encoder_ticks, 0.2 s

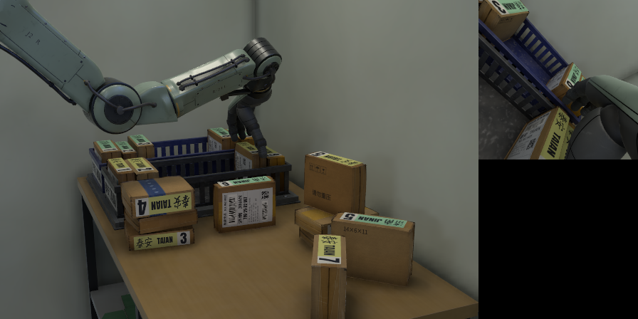R joints 2 37 71 37 -93 -81, 733 103 122, 19 -1 -98, 13 99 2, 115, tips 20 -24 141, 28 137 141, 5 138 142, -16 138 139. Torso joints 617. Base. Camera -22 -1221 521, 46 84 -27, 88 -48 -1
2069,2474,2854,2467,994,1126,115,20,-24,141,28,137,141,5,138,142,-16,138,139,617,0,0,2048

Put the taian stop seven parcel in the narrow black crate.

2082,2494,2895,2473,941,1158,115,19,-24,141,28,137,141,5,138,142,-16,138,139,617,0,0,2048
